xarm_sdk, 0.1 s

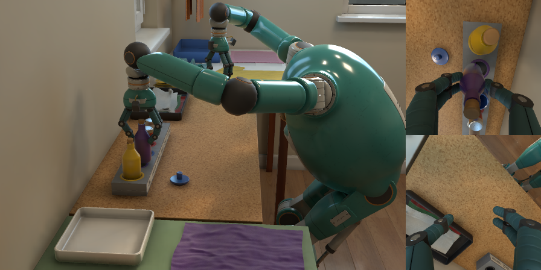R 413 -195 156, 0 0 -100, -75 66 0, 71, tips 0 -45 146, 12 43 147, -12 43 147. L 556 409 125, 0 -1 -100, 100 7 0, 37, tips 0 27 145, 12 -26 146, -12 -28 147. Base. Camera 189 1698 663, 14 -92 -37, -99 -15 0
right.set_servo_cartesian([412.5, -195.1, 156.2, -179.8, -0.2, -131.0])
right.set_gripper_position(480)
right.move_thumb(0.0, -44.9, 145.7)
right.move_index(11.5, 43.3, 146.9)
right.move_middle(-11.5, 43.5, 146.9)
left.set_servo_cartesian([555.9, 409.3, 125.5, -179.7, 0.3, 94.2])
left.set_gripper_position(247)
left.move_thumb(0.0, 26.9, 145.1)
left.move_index(11.5, -26.2, 146.4)
left.move_middle(-11.5, -27.5, 146.6)
base.move(0.0, 0.0, 0.0)

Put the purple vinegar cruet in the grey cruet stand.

right.set_servo_cartesian([412.2, -195.2, 156.4, -179.8, -0.2, -131.0])
right.move_thumb(0.0, -44.7, 145.6)
right.move_index(11.5, 43.5, 146.8)
right.move_middle(-11.5, 43.7, 146.8)
left.set_servo_cartesian([571.2, 410.1, 122.5, -180.1, 0.2, 94.2])
left.set_gripper_position(149)
left.move_thumb(0.0, 5.3, 138.0)
left.move_index(11.5, -9.3, 141.5)
left.move_middle(-11.5, -9.6, 141.7)
